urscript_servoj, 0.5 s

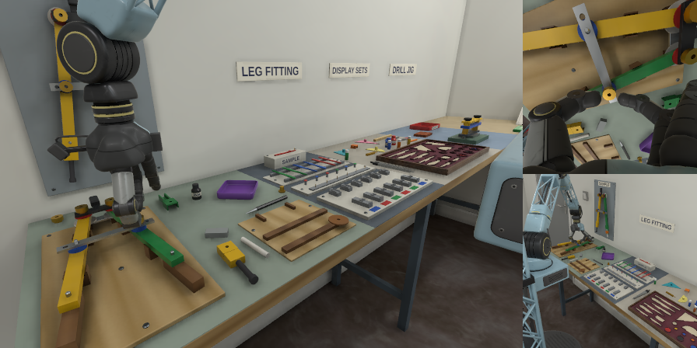R joints -38 43 -3 97 0 39 61, 642 405 67, 4 -2 -100, 91 -42 4, 26, tips 0 -26 158, 30 124 157, 0 23 160, -30 119 162. Torso joints 489. Camera 140 532 297, 71 -63 -33, -67 -74 -4
servoj([-0.6587, 0.7470, -0.0501, 1.6884, -0.0033, 0.6858, 1.0597])
rq_move(212)
set_thumb([0.000, -0.026, 0.158])
set_index([0.030, 0.124, 0.157])
set_middle([0.000, 0.023, 0.160])
set_ring([-0.030, 0.119, 0.162])
set_torso([0.489])

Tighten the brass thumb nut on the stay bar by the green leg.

servoj([-0.4487, 0.7581, 0.2229, 1.7032, -0.2539, 0.6683, 0.2183])
set_index([0.030, 0.124, 0.156])
set_ring([-0.030, 0.121, 0.160])
